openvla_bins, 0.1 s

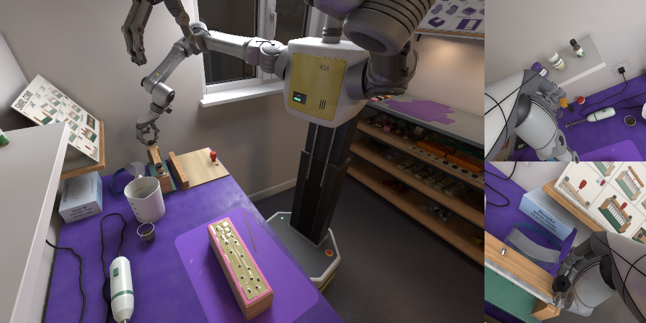R -435 -96 1076, 1 82 58, -89 27 -37, 23, tips 15 31 134, 26 70 136, 7 69 135, -11 44 71. L -149 -218 450, 1 82 58, 74 -39 54, 104, tips 9 10 133, 25 -112 135, 6 -113 135, -11 -113 131. Base. Camera 687, -1 -82 -58

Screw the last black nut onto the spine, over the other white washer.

128 128 128 128 128 128 13 128 129 128 128 128 128 128 127 128 128 128 128 128 128 128 128 128 128 255 128 128 128 128 128 128 128 128 128 128 128 128 128 128 128
